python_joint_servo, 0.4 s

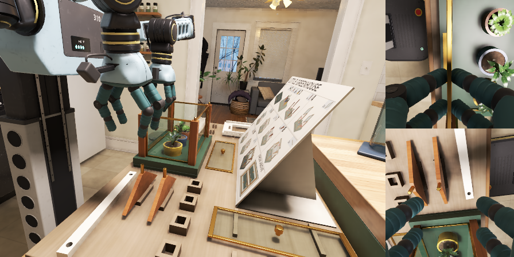R joints 102 74 -102 124 -83 80 56, 398 -247 175, 2 16 -99, -99 13 0, 51, tips 19 -33 131, 19 34 131, -19 37 132, -19 -38 132. L joints 100 19 -102 111 -83 78 90, 357 -4 155, -2 -1 -100, 100 -2 -2, 0, tips 19 8 131, 19 -8 131, -19 -8 131, -19 8 131. Torso joints 724. Base. Camera 591 -596 295, -19 93 -30, 97 22 7
right.servo_j([1.774, 1.294, -1.785, 2.163, -1.450, 1.391, 0.982])
right.gripper.move(0.051)
right.move_thumb(0.019, -0.033, 0.131)
right.move_index(0.019, 0.034, 0.131)
right.move_middle(-0.019, 0.037, 0.132)
right.move_ring(-0.019, -0.038, 0.132)
left.servo_j([1.749, 0.330, -1.782, 1.941, -1.445, 1.357, 1.562])
left.gripper.move(0.000)
left.move_thumb(0.019, 0.008, 0.131)
left.move_index(0.019, -0.008, 0.131)
left.move_middle(-0.019, -0.008, 0.131)
left.move_ring(-0.019, 0.008, 0.131)
torso.move(0.724)
base.move(0.000, 0.000, 0.000)

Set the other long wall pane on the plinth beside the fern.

right.servo_j([1.711, 1.184, -1.831, 2.102, -1.562, 1.372, 0.972])
right.gripper.move(0.024)
right.move_thumb(0.019, -0.021, 0.130)
right.move_index(0.019, 0.022, 0.130)
right.move_middle(-0.019, 0.017, 0.131)
right.move_ring(-0.019, -0.018, 0.131)
left.servo_j([1.781, 0.346, -1.746, 1.944, -1.402, 1.393, 1.550])
left.gripper.move(0.013)
left.move_thumb(0.019, 0.015, 0.131)
left.move_index(0.019, -0.014, 0.131)
left.move_middle(-0.019, -0.015, 0.131)
left.move_ring(-0.019, 0.015, 0.131)
